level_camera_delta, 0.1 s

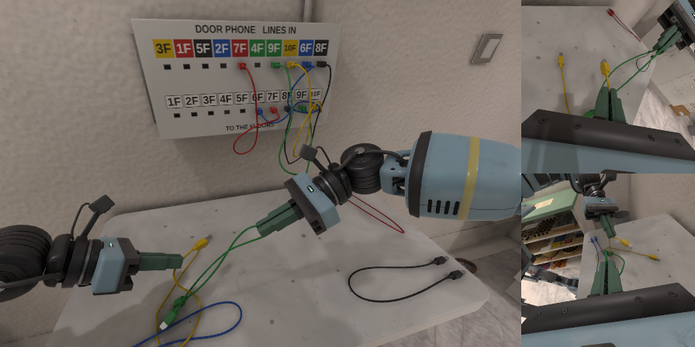R 7 290 291, -86 46 -24, -27 0 96, 3. L -160 346 262, 75 53 40, 63 -37 -68, 2. Base. Head 2 31. Camera 1209, 0 51 86, 100 0 0

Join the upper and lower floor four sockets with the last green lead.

R482472494499502504497 L500500500500500500498 B500500500
